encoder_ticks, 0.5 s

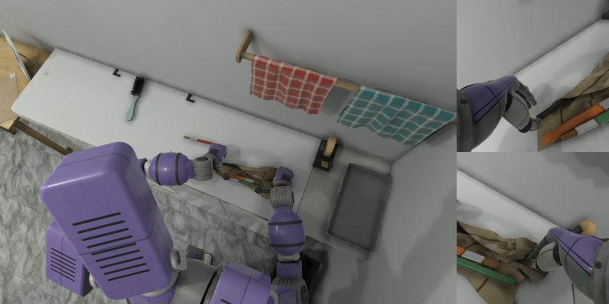R joints 26 26 -22 105 16 -65 31, 475 -160 811, 0 14 -99, 100 -1 0, 0, tips 15 47 124, 22 52 126, 4 45 123, -13 46 121. L joints 60 33 -73 107 12 -81 78, 467 80 834, 1 0 -100, -99 -12 -1, 30, tips 15 -24 125, 21 -69 125, 4 -70 126, -13 -70 122. Torso joints 485. Base. Camera 144 -190 1965, 30 21 -93, 39 -92 -8
2345,2341,1795,3240,2226,1314,2405,0,15,47,124,22,52,126,4,45,123,-13,46,121,2725,2423,1219,3264,2180,1131,2936,30,15,-24,125,21,-69,125,4,-70,126,-13,-70,122,485,0,0,2048

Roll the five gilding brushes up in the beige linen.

2343,2340,1794,3234,2227,1319,2404,0,17,58,119,20,40,122,4,45,124,-13,47,121,2713,2407,1219,3228,2163,1144,2951,31,15,-24,125,21,-69,125,4,-70,126,-13,-70,122,485,0,0,2048
